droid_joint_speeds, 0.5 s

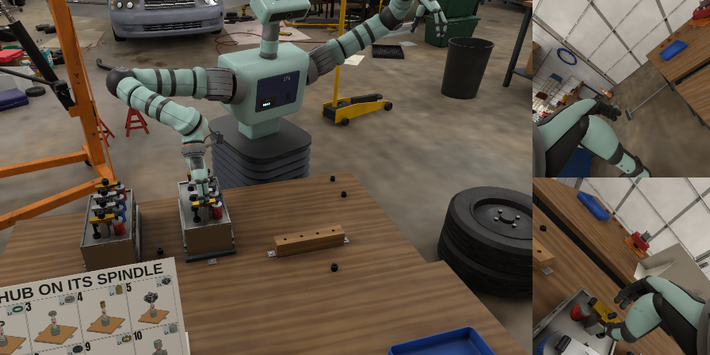R joints 118 124 -120 130 -137 66 -135, 398 -463 190, 0 0 -100, 91 -41 0, 31, tips 12 17 104, 20 61 105, 6 60 105. L joints 127 88 -66 92 142 -124 79, 458 316 536, 0 0 -100, -100 0 0, 81, tips 13 10 103, 18 -89 104, 3 -90 105. Torso joints 216. Base. Camera 1261 -844 834, -70 48 -53, 57 82 -1

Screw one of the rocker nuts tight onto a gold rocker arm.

[0.01, 0.02, 0.10, 0.00, 0.07, 0.09, -0.10, 0.62, 0.000, 0.000, 0.000, -0.002, 0.002, 0.000, 0.000, 0.000, 0.000, 0.00, 0.00, 0.00, 0.00, 0.00, 0.00, 0.00, 0.00, 0.000, 0.000, 0.000, 0.000, 0.000, 0.000, 0.000, 0.000, 0.000, 0.000, 0.000, 0.000, 0.000]
